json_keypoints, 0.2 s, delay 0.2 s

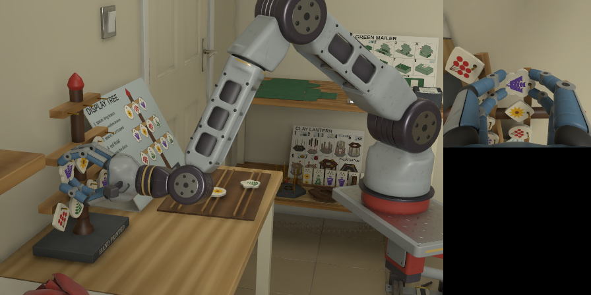R 1046 -40 205, 84 -55 0, 0 0 100, 36, tips 19 -25 146, 18 27 146, -18 27 146, -18 -26 146. Base. Camera 1152 1109 614, -33 -89 -30, -94 34 2
{"arm": {"points": [945.8, 25.7, 204.6, 1046.2, -40.1, 177.1, 1046.0, -40.1, 232.8], "thumb": [18.7, -25.1, 146.4], "index": [18.4, 26.6, 146.3], "middle": [-18.4, 26.9, 146.5], "ring": [-18.4, -25.8, 146.3]}, "base": [0.0, 0.0, 0.000]}

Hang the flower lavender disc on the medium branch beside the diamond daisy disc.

{"arm": {"points": [945.8, 25.7, 204.7, 1046.2, -40.1, 172.0, 1046.0, -40.1, 238.0], "thumb": [19.1, -31.6, 146.5], "index": [18.4, 33.0, 146.3], "middle": [-18.4, 33.4, 146.6], "ring": [-18.4, -32.4, 146.5]}, "base": [0.1, 0.1, 0.000]}
